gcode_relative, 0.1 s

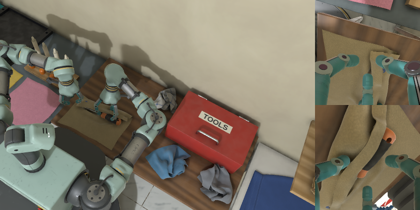R 430 18 46, -34 -4 -94, -94 -10 34, 64, tips 0 -40 147, 34 20 147, -35 20 147. L 385 188 80, -1 0 -100, 71 70 0, 31, tips 0 24 146, 20 -12 147, -20 -11 147. Base. Camera -85 -412 1232, 49 18 -85, 49 -87 10

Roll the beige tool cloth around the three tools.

T1 G91 G1 X-2.8 Y-0.8 Z1.4 A0.0 B0.0 C0.0 S63.7
T2 G91 G1 X0.0 Y0.0 Z0.0 A0.0 B0.0 C0.0 S30.9
